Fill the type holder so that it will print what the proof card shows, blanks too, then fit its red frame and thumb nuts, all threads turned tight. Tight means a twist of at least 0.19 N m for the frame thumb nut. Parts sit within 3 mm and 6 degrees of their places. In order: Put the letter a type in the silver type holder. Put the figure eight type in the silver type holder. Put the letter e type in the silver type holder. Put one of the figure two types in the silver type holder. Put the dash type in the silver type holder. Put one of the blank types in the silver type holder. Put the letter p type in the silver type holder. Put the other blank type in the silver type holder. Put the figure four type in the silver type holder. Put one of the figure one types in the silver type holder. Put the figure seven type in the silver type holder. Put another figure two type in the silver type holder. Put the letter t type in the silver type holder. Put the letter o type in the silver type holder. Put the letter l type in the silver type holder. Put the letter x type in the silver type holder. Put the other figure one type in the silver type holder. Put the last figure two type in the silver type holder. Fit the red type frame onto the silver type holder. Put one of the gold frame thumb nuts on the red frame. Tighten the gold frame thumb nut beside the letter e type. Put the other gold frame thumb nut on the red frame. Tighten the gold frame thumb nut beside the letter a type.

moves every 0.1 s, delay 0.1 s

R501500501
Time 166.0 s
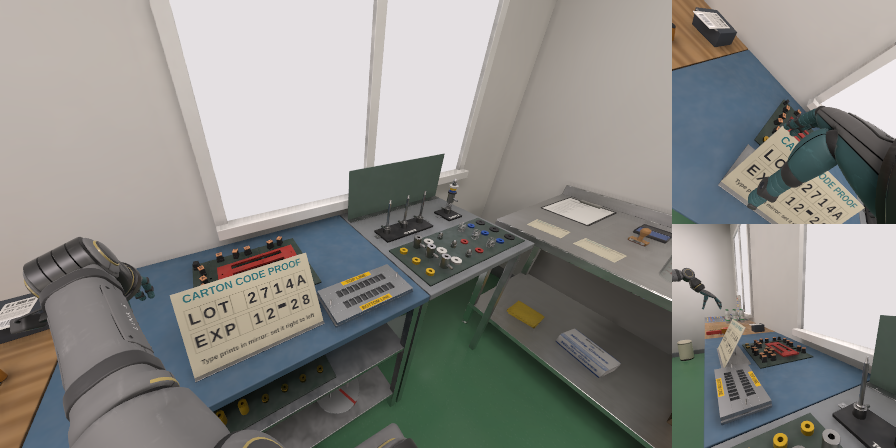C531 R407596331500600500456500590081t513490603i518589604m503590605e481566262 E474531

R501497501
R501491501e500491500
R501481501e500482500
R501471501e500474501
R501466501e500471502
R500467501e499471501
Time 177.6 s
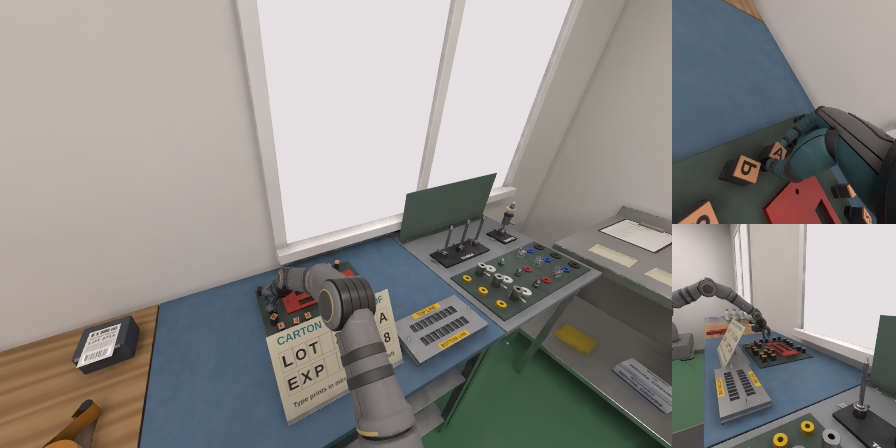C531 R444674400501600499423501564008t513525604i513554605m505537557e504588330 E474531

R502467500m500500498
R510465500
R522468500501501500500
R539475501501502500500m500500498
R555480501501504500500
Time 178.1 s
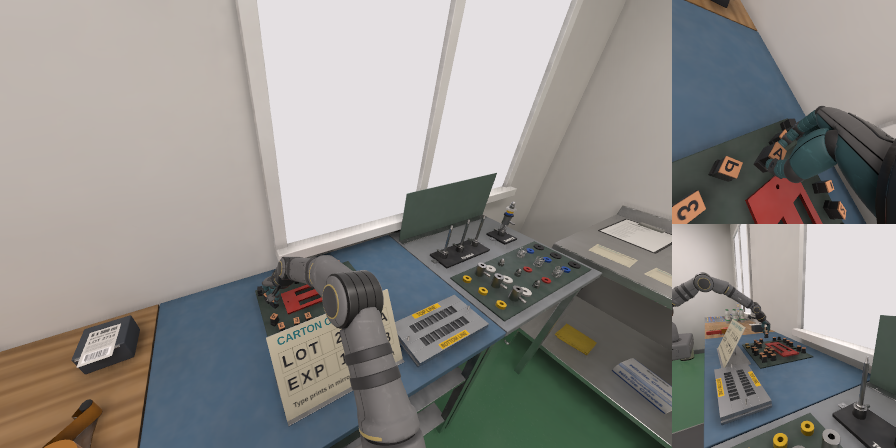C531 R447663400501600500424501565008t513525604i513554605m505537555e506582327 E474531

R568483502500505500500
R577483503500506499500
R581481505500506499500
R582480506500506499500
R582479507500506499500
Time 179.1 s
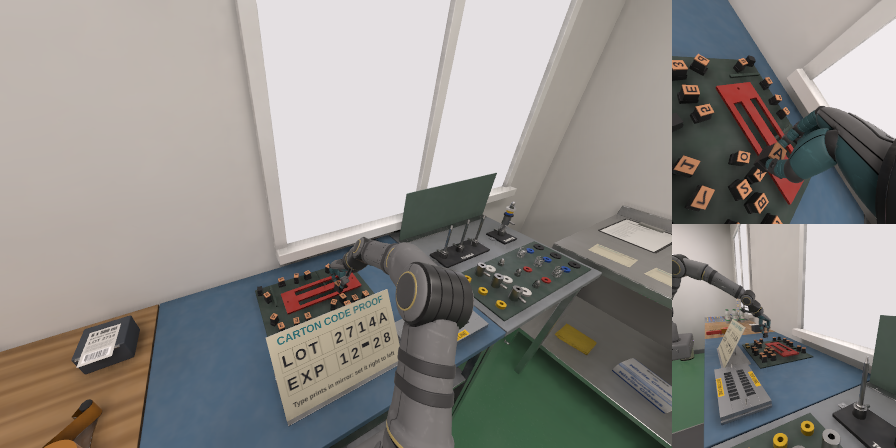C531 R505648404502600501434501576008t513525604i513554605m505537553e535569316 E474531

R584494498501508498500
R584500492502509499500
R581509483503509499500
R578516475504510499500
R571524465506510499500
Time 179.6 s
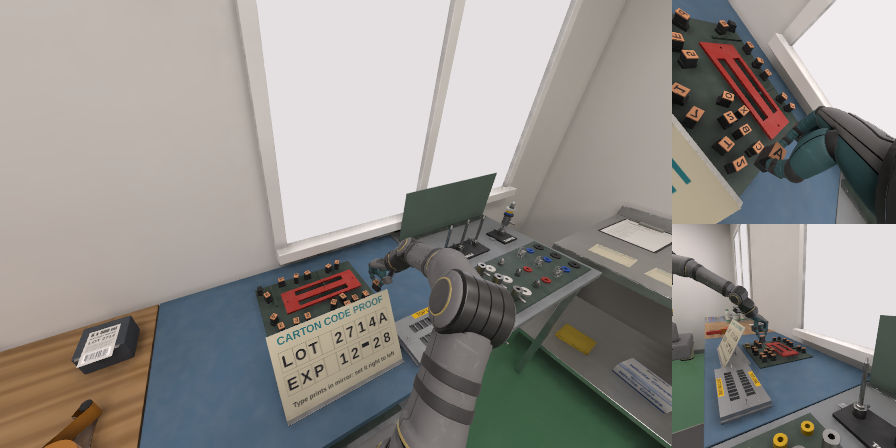C531 R537647402504600503443500582008t513525604i513554605m505537553e545568310 E474531

R564529458507510499500
R555533453508509499500
R545533454507508499500
R534528461506506499500
R523521471504505499500
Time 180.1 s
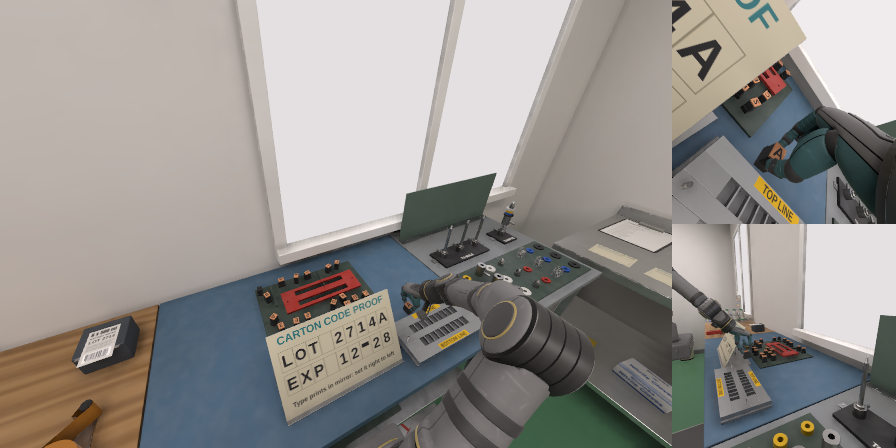C531 R559659386506599512453492588008t513525604i513554605m505537553e558568298 E474531

R513512483
hold
hold
R500501500
hold
hold
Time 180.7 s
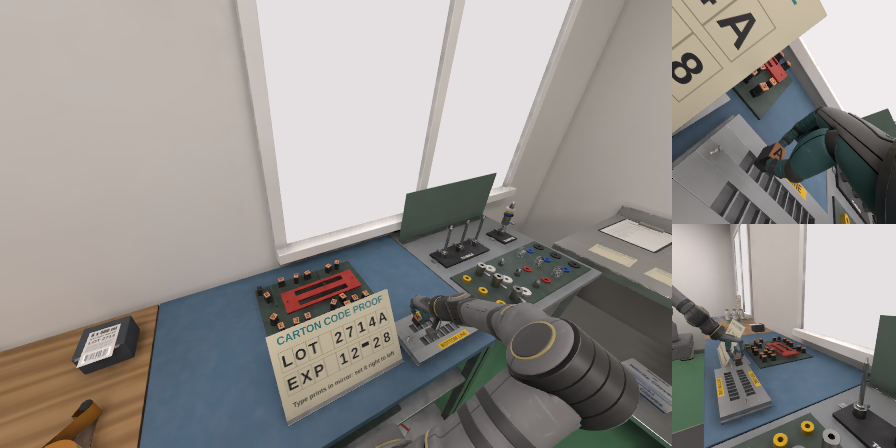C531 R564663380507599514456490589008t513525604i513554605m505537553e564571291 E474531

hold
hold
R499500501
hold
R498500501
hold
R499500500
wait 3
R498508501500500501500
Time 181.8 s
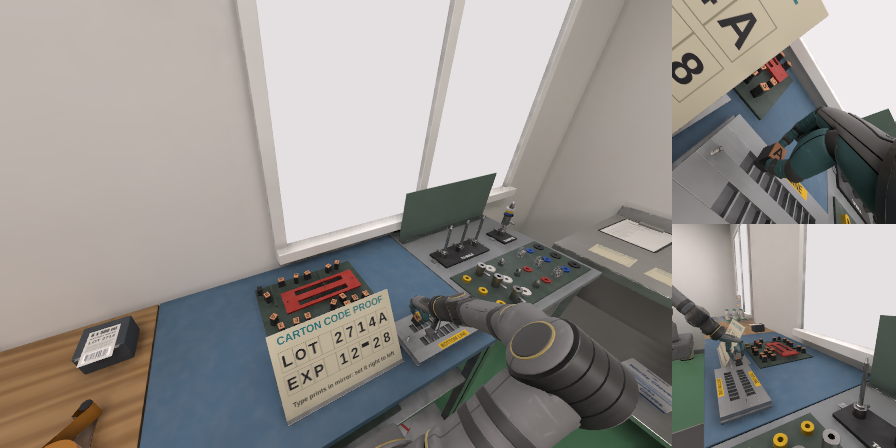C531 R564663381507599514456490589008t513525604i513554605m505537553e564571291 E474531

R497516501
R498521501
R499519501
R500513499
R501508498499500500500
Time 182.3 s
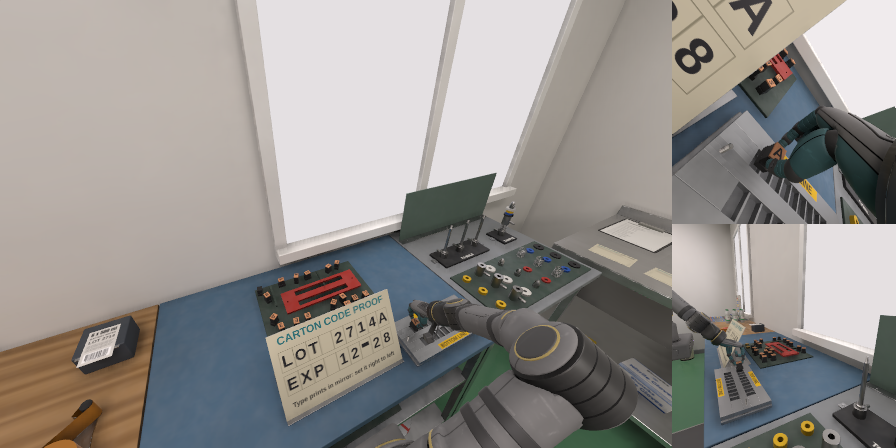C531 R563669381506599514457490589008t513525604i513554605m505537553e567574292 E474531

R500505499496500499500t501515495m500501500
R499503501494500497500
R497502503492500495500
R497501504493500494500
R496500503495501496500
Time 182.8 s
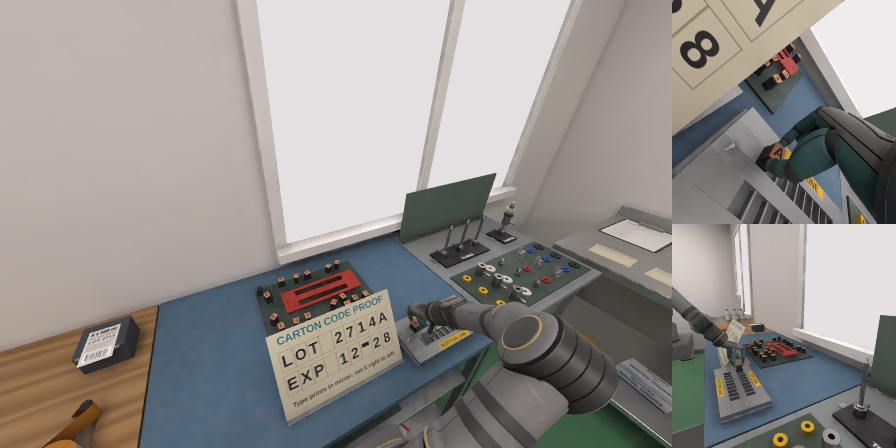C531 R563671380509599509456496590009t513525604i513554605m505538553e565573295 E474531

R496500502496501499500
R499501501496500505500
R503503502495500509500
R505505503495500510500
R504507503496500509500
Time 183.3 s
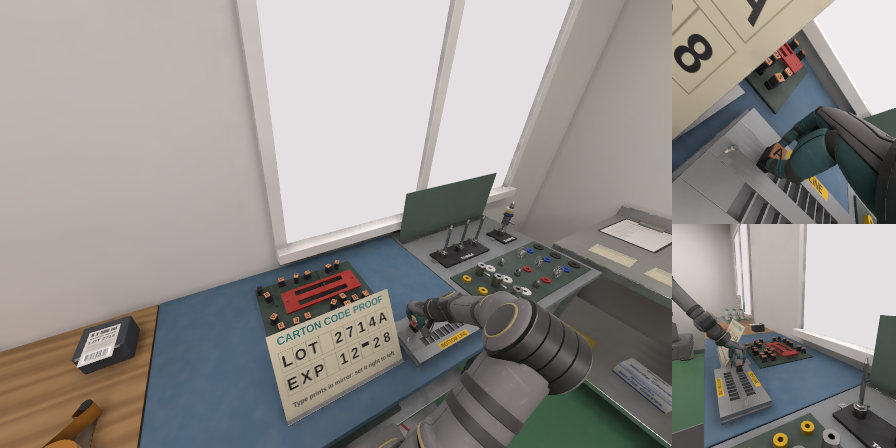C531 R563671381506600502457500590009t513525604i513554605m505538553e561572300 E474531

R503505502
hold
hold
hold
Rt501511497i502488496
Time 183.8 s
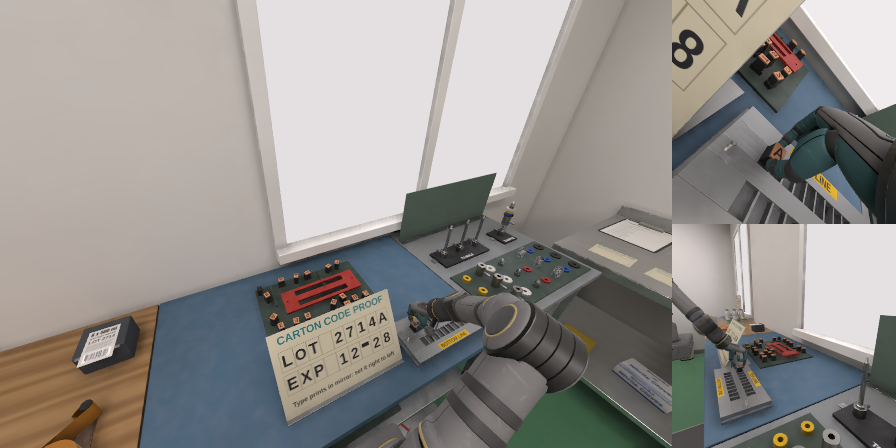C531 R564673381499600500457500590009t513525604i513554605m505538553e563575301 E474531

R499499501t500504499i500496499
Rt500499500i500501500
R499497501t500499500i500501500
R499488501t500498500i500502500
R498478501t500498500i500502500
R493470507499499500500t500496500i500504500
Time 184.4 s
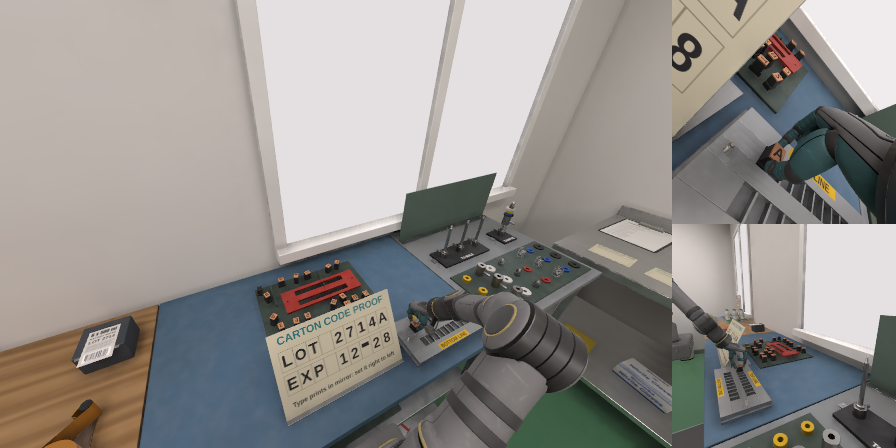C531 R564671382499600500457500590012t512522604i513556606m505538553e563575301 E474531

R485467514497497501500t500497500i500504500m500500501
R472467525496494501500m500499504
R460467535495493501500i500501500m500500505
R447467542494491501500m500500505
R438467546494491501500m500500505
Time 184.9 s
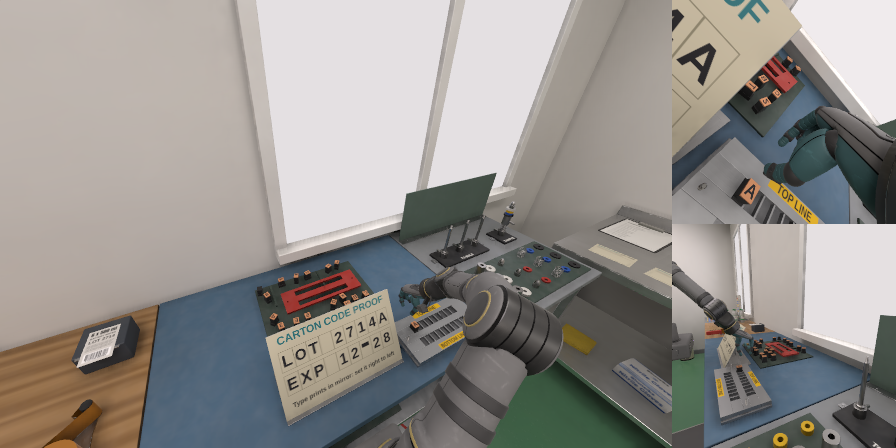C531 R555659389498600496452503588017t512519604i513560606m505537557e556570304 E474531

R431470545494491501500m500499503
R426475541495491501500m500499503
R421483535497492500500m500500502
R417490529499493500500
R414499522501495500500m500500501
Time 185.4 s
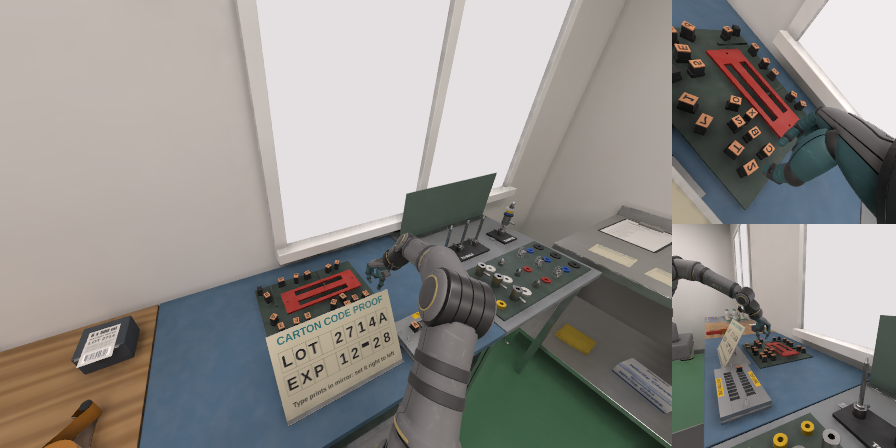C531 R529649405498599488442509581017t512519604i513560606m505537562e544573316 E474531

R413505517502496500500
R412511512503497500500
R412515509503497500500
R413518506504497500500
R413521505504498500500
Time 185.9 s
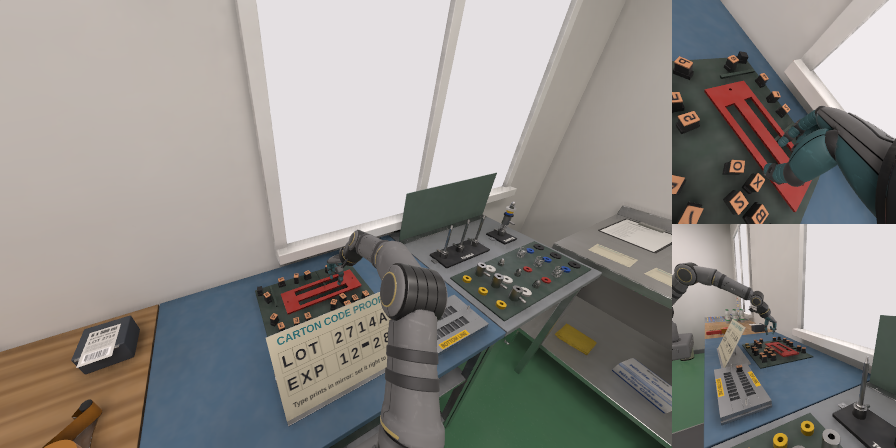C531 R496652411500600490438507578017t512519604i513560606m505536562e530576324 E474531

R414521504504498500500
R414523503504499500500
R414522503504499500500
R414521504504499500500
R418519504504499500500
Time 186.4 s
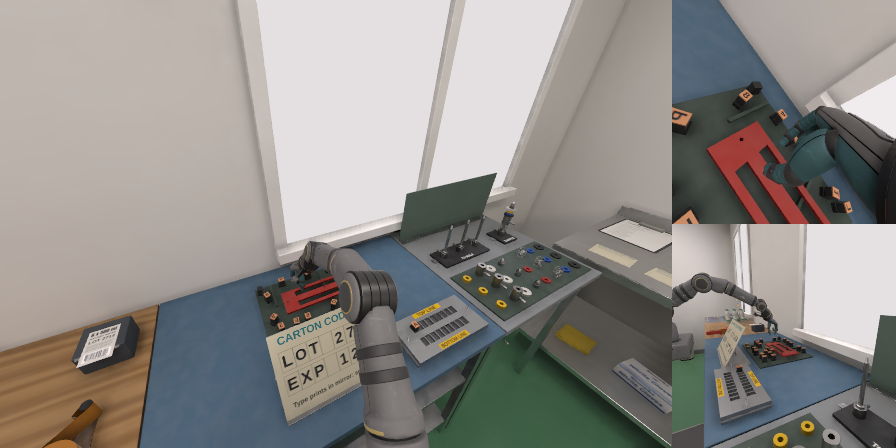C531 R463660413500600495436504577017t512519604i513560606m505536562e513583330 E474531

R425516503504499500500
R440513502504499500500
R456509501
R475506500
hold
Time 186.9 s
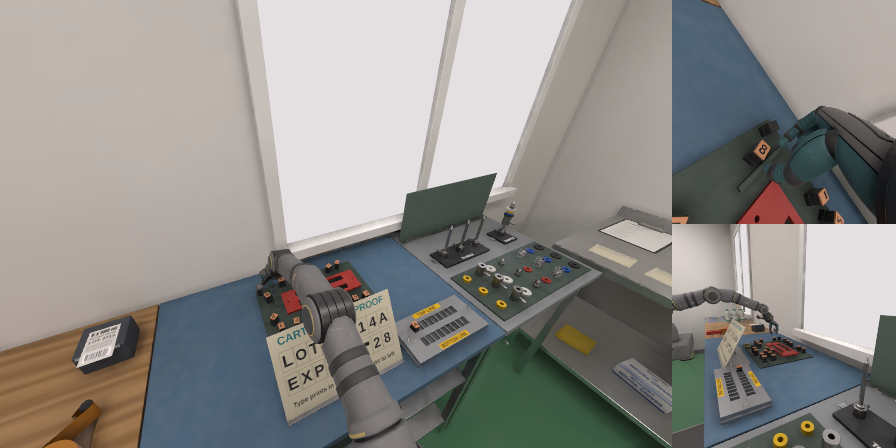C531 R438666414501600499435501576017t512519604i513560606m505536562e496597331 E474531

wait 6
R501499500
hold
hold
R501507501500499501500
R501515502
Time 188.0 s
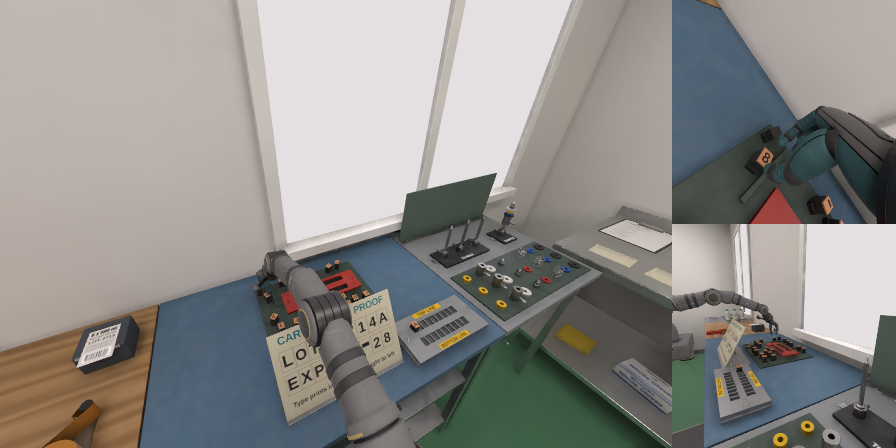C531 R436666414500600500435500576017t512519604i513560606m505536562e494599331 E474531

R501520502
R501520501t501502500i500496500
R501515500t501504500i500494500
R501511500t500504500i500494500
Rt500504500i500495499
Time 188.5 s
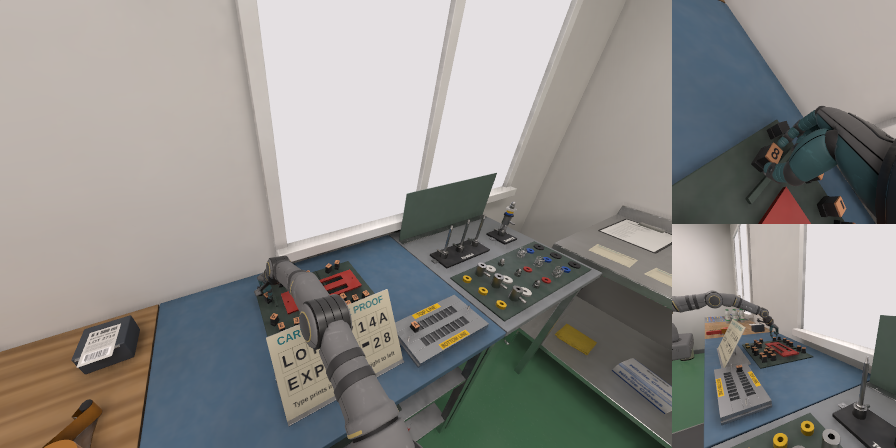C531 R436673415500600500434500575014t513520604i513557606m505536562e494603332 E474531

Rt500503500i500498499
Rt500499500i500497499
Rt500506499i501492498m500500499
Rt501512497i502486496m500500497
Rt502516495i503484495
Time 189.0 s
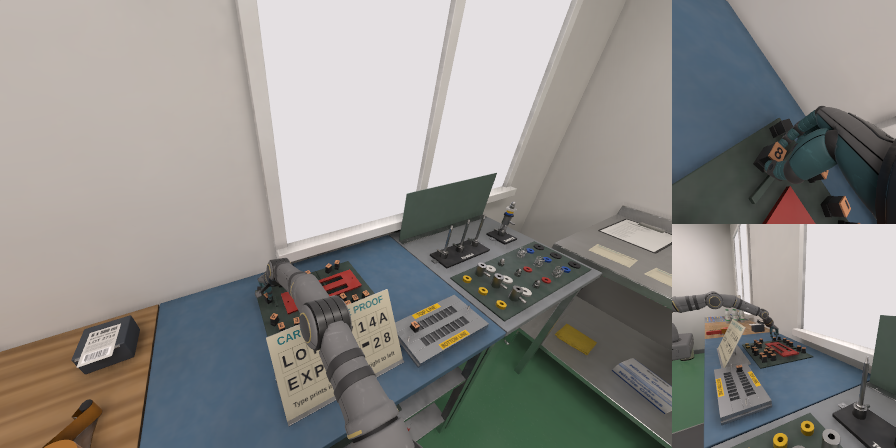C531 R436674415500600500434500575010t513522604i513554605m505536562e494604332 E474531

R500499500m500500497
R500494500i502485495m500500497
R500487500i502484495
R500476500m500500497
R502468500
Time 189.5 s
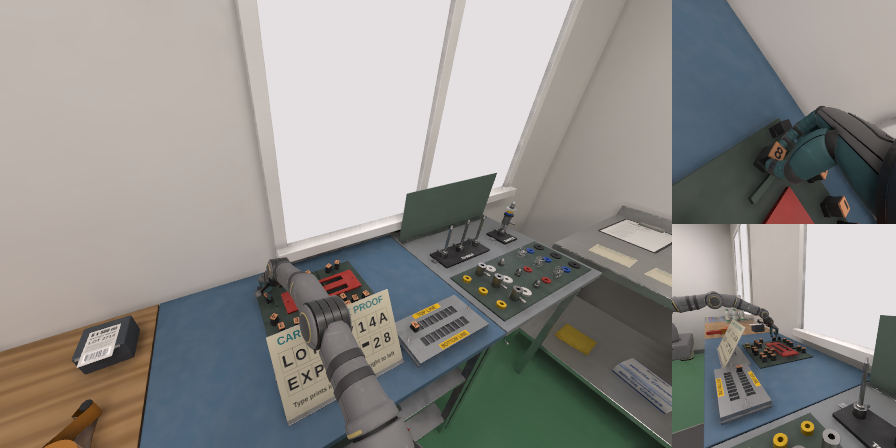C531 R436673415500600500434500575009t513524604i513553605m505537558e494604332 E474531

R511466500
R523469499m500500498
R542476498
R557481497
R572484497499500500500m500501498
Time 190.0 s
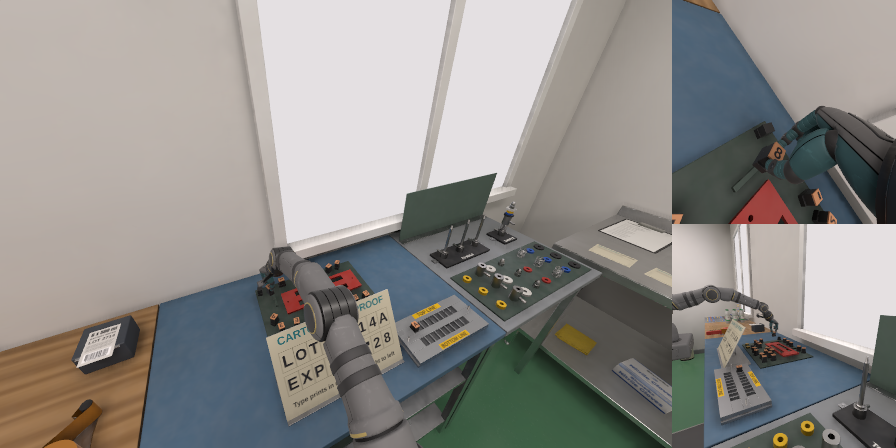C531 R441662415499600500434500575009t513524604i514553605m505537555e498594331 E474531

R580484497498500500500
R585483496
R586482496498500500500
R586481496498501500500
R586482496
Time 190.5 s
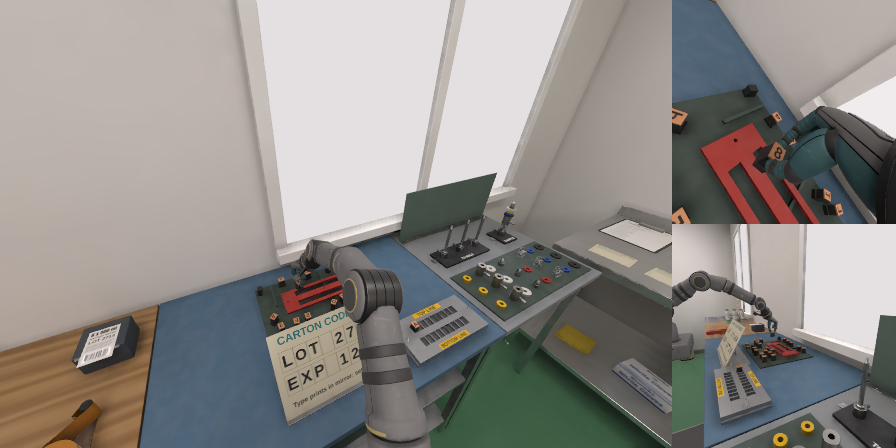C531 R470656413499600499434501576009t513524604i514553605m505538553e517580328 E474531

R586482495498501500500
R586483493
R586485491499502500500
R586488488
R586492484500503500500
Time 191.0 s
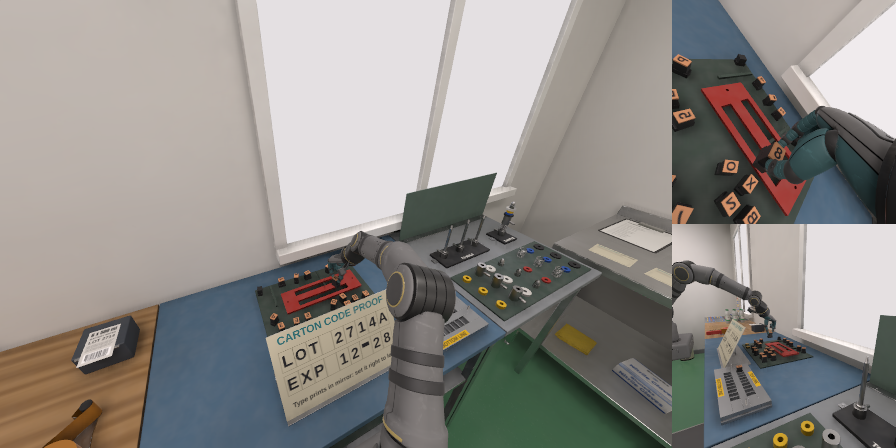C531 R503649411499600497435502576009t513524604i514553605m505538553e534574322 E474531

R585497479501504499500
R583502472502505499500
R579509465503507499500
R574514458505508499500
R569520451506509498500
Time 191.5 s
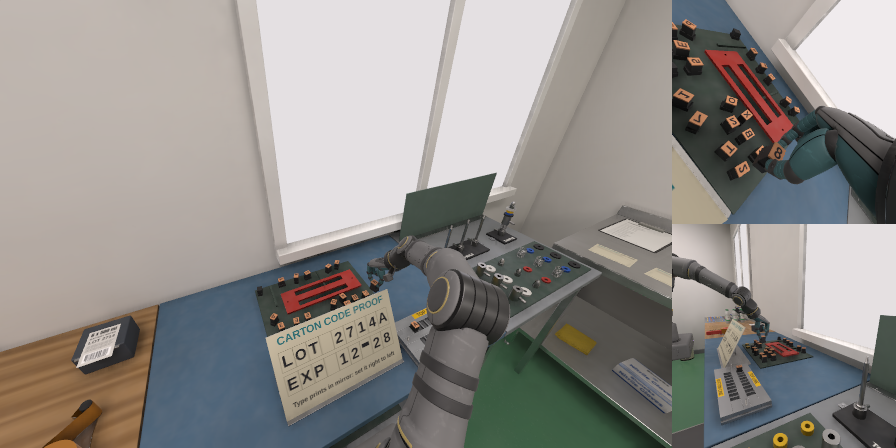C531 R535648402499600499440500580009t513524604i514553605m505538553e547571312 E474531

R562524445507509497500
R556527440508510497500
R550527440508510497500
R543525443508509497500
R533521454506507497500
